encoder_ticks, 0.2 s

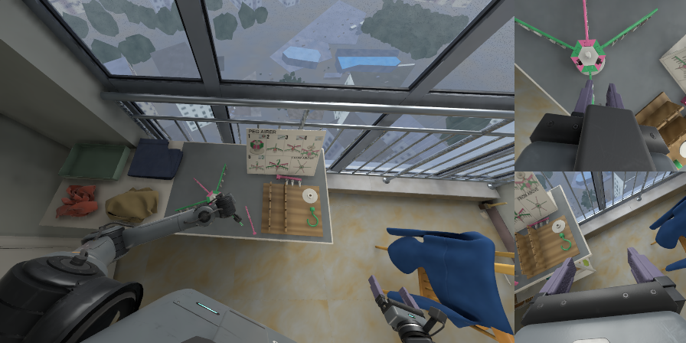R joints -44 6 50 127 -60 -24 -142, 257 -447 308, 68 4 -74, 3 -100 -3, 94. L joints -4 37 -46 108 4 -85 104, 334 253 167, 22 33 -92, 83 -56 0, 28. Torso joints 658. Base. Head 22 67. Camera 214 22 1007, 36 15 -92, 37 -93 0
1547,2121,2617,3491,1360,1776,433,94,2008,2470,1526,3282,2096,1078,3228,28,658,0,0,2048,2298,2811

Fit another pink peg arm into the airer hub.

1547,2122,2618,3491,1359,1777,434,94,2078,2456,1400,3278,2109,1054,3264,28,658,0,0,2048,2298,2811
